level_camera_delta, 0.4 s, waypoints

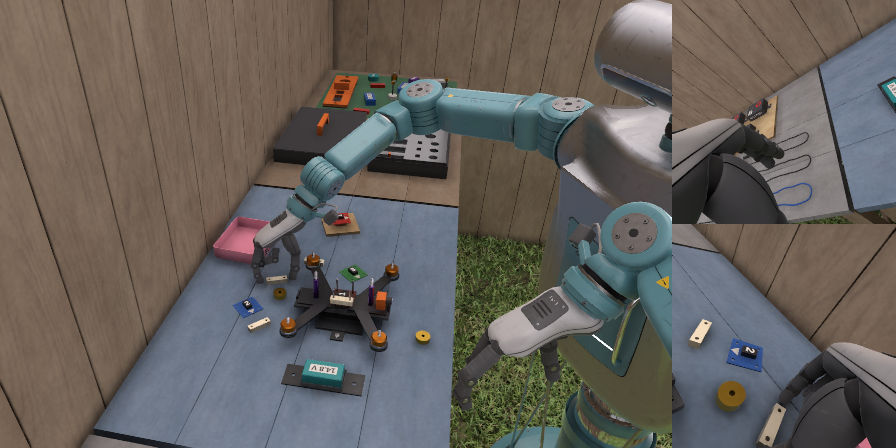R -117 727 900, 3 98 -20, -98 -1 -19, 32, tips 15 14 125, 15 79 126, 7 44 67. L 207 517 444, 0 100 0, 97 0 25, 96, tips 15 12 123, 21 -106 124, 4 -106 125. Base. Camera 744, 0 55 83, 100 -1 0

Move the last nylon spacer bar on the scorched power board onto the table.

R500490500500501499501t500501500i500501500m500500506 L500500500 B500500500
